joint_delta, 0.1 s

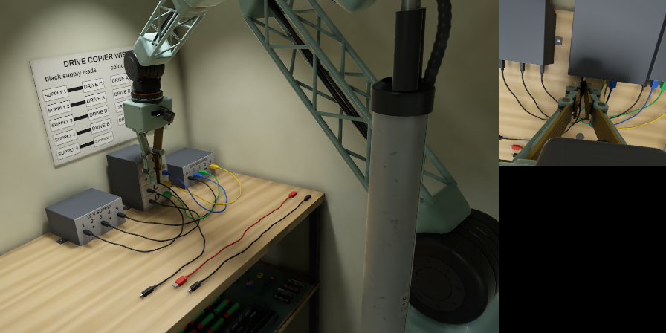R joints -13 40 84 1 52 -12, 896 203 125, 6 3 -100, 41 -91 -1, 10. Torso joints 39. Base. Camera -292 537 613, 81 -46 -37, -51 -86 -5

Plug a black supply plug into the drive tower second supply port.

R499505487499508502490 B500500500
